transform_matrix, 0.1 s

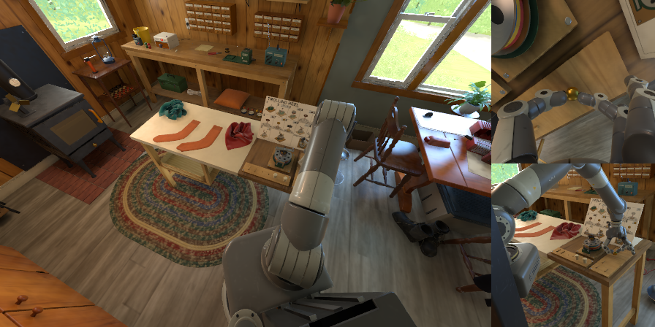R 553 -419 29, 0 0 -100, 24 -97 0, 17, tips 0 -22 158, 30 99 174, 0 18 160, -30 101 173. Base. Camera 12 137 895, 59 -16 -79, -26 -97 0
matrix: 0.970 0.244 0.001 0.553 0.244 -0.970 -0.001 -0.419 0.001 0.001 -1.000 0.029; gripper: 0.017; thumb: 0.000 -0.022 0.158; index: 0.030 0.099 0.174; middle: 0.000 0.018 0.160; ring: -0.030 0.101 0.173
base: 0.000 0.000 0.000

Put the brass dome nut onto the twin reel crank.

matrix: 0.930 0.368 -0.008 0.553 0.368 -0.930 0.001 -0.417 -0.007 -0.004 -1.000 0.053; gripper: 0.002; thumb: 0.000 -0.018 0.155; index: 0.030 0.096 0.176; middle: 0.000 0.010 0.157; ring: -0.030 0.096 0.175
